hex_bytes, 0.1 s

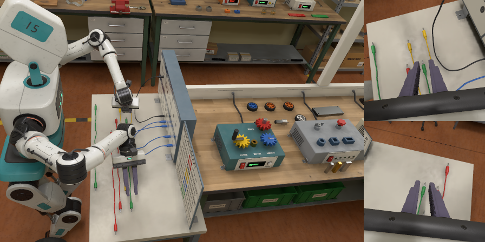R -59 1105 715, 17 83 -53, -96 1 -28, 22. L -141 1107 1211, -1 84 54, 100 -3 6, 22. Base. Camera 1204, 9 68 72, 99 -13 0

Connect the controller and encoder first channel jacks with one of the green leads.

7D08108577BC812843D447D17F585484981F7BED42800800800
